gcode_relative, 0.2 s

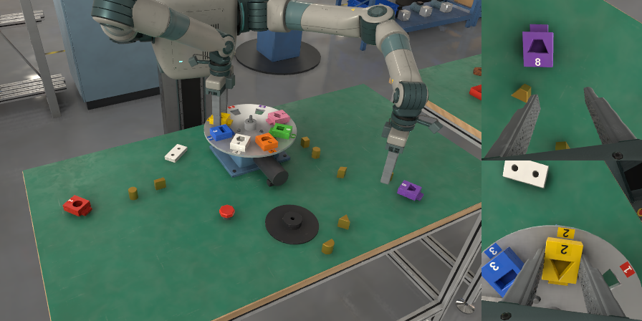R 362 16 943, -1 0 -100, -82 58 0, 48. L 722 437 902, 0 0 -100, 72 -69 0, 66. Base. Camera 1550 -297 1717, -75 25 -61, 29 96 2

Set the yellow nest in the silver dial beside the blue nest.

T1 G91 G1 X-0.7 Y0.3 Z2.7 A-0.1 B-0.2 C0.0 S57.9
T2 G91 G1 X0.4 Y0.1 Z-0.4
